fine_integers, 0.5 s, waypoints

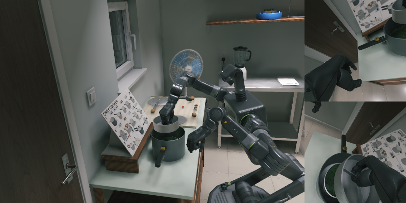R 531 59 194, 0 0 -100, 73 68 0, 0, tips 15 41 124, 24 54 125, 6 54 125, -10 43 56, -22 41 51. L 419 364 202, 0 0 -100, -100 -9 0, 19, tips 15 -23 125, 15 -70 125, 6 -43 75, -10 -40 66, -22 -39 60. Base. Camera 604 1409 911, 1 -93 -38, -100 2 -7
53145,5934,19407,-12561,-28770,33,0,1475,4109,12385,2384,5358,12474,605,5422,12493,-982,4282,5590,-2169,4137,5113,41875,36444,20250,-23202,21166,-55,1872,1500,-2302,12458,1502,-7022,12527,592,-4325,7459,-997,-4033,6603,-2158,-3897,5969,0,0,0

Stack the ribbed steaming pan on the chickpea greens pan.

52494,8583,19080,-12149,-28928,-2,12,1692,5939,11618,2181,4541,12178,544,4571,12058,-997,4224,5607,-2102,4055,5193,41878,36392,20276,-23199,21169,-54,1884,1517,-2294,12477,1509,-7017,12604,583,-4328,7472,-1027,-4030,6670,-2129,-3972,5930,-6,3,4
